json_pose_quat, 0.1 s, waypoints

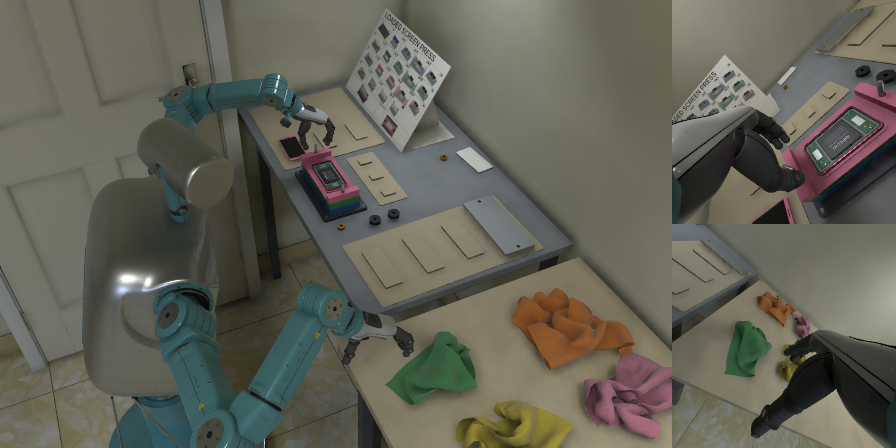R 474 -370 194, 0 0 -100, 100 0 0, 96, tips 15 -12 123, 21 106 124, 4 106 125. L 523 426 131, 1 1 -100, -99 -16 -1, 47, tips 15 -16 124, 21 -78 125, 4 -78 125. Base. Camera 229 -1176 1318, 15 72 -68, 97 -23 -2
{"right": {"position": [0.474, -0.370, 0.194], "rotation": [0.000, -0.707, -0.707, 0.000], "gripper": 0.096, "thumb": [0.015, -0.012, 0.123], "index": [0.021, 0.106, 0.124], "middle": [0.004, 0.106, 0.125]}, "left": {"position": [0.523, 0.426, 0.131], "rotation": [0.005, -0.760, 0.649, -0.001], "gripper": 0.047, "thumb": [0.015, -0.016, 0.124], "index": [0.021, -0.078, 0.125], "middle": [0.004, -0.078, 0.125]}, "base": [0.000, 0.000, 0.000]}

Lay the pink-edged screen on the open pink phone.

{"right": {"position": [0.474, -0.370, 0.193]}, "left": {"position": [0.513, 0.445, 0.132], "rotation": [0.002, -0.763, 0.646, -0.004], "thumb": [0.015, -0.015, 0.124]}}
